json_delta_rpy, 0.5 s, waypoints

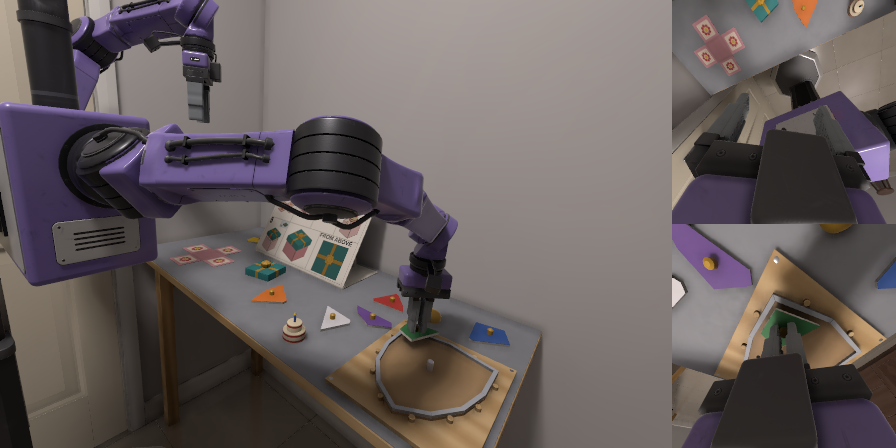R 471 -530 54, 0 0 -100, 64 -77 0, 12. L 295 -22 441, 0 0 -100, -61 -79 0, 94. Base. Camera -107 -719 399, 79 57 -24, 60 -80 8

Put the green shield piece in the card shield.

{"right": {"position": {"x": 1.4, "y": 2.3, "z": -17.3}, "grip": 0.00}, "left": {"position": {"x": 0.0, "y": 0.2, "z": 0.0}}, "base": {"forward": 0.1, "left": 0.0, "turn_left": 0.0}}
